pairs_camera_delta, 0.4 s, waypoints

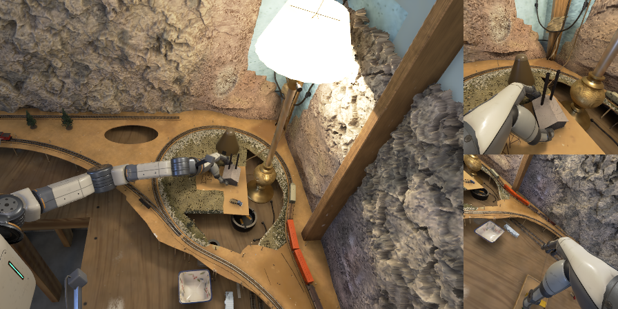R -186 385 628, -12 66 74, 98 -1 18, 96, tips 15 -12 123, 21 106 124, 4 106 125, -13 107 122, -28 104 102. L -16 73 1196, 60 59 53, -19 76 -63, 58, tips 16 -10 125, 24 -84 125, 6 -83 126, -10 -42 56, -22 -42 51. Camera 949, 12 -67 -74

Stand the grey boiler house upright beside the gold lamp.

R: position x=+0 y=+0 z=+0 | L: position x=+1 y=+0 z=+0 rotation rx=-0.1 ry=-0.1 rz=+0.1 grip=+4 thumb thumb_x=-1 thumb_y=+3 thumb_z=+0 index index_x=+0 index_y=-3 index_z=+0 middle middle_x=+0 middle_y=-3 middle_z=+0 ring ring_x=-1 ring_y=-1 ring_z=-1 little little_x=+0 little_y=+0 little_z=+0
